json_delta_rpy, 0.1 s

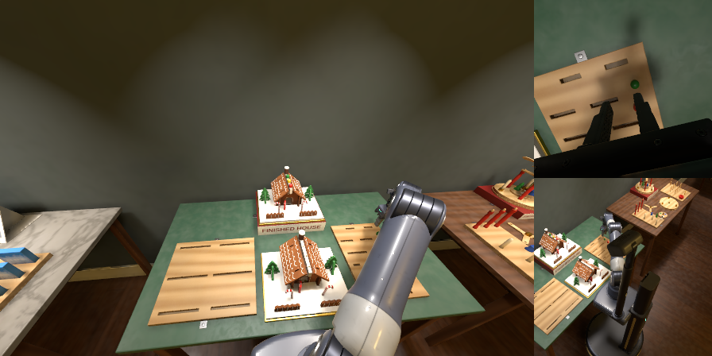R 526 -457 110, 13 0 -99, -2 -100 0, 32. Base. Camera 28 142 782, 81 -9 -59, -11 -99 0

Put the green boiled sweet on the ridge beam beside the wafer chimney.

{"arm": {"position": {"x": 1.3, "y": -5.6, "z": -9.8}}}
